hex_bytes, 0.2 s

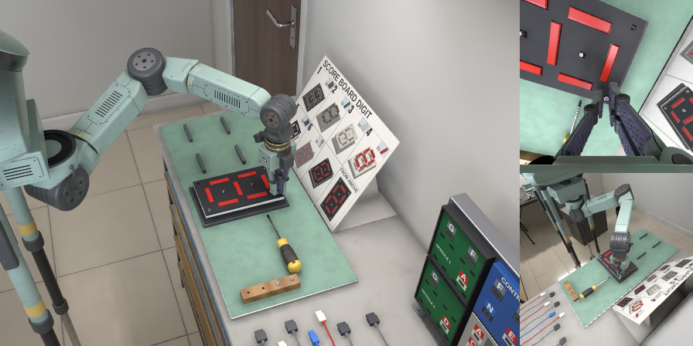R 47 1048 1099, 0 100 0, 78 0 62, 7. Base. Camera 1115, 0 67 74, 100 0 0

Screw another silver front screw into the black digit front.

7F88208017FE7FBCA8FFF800800800
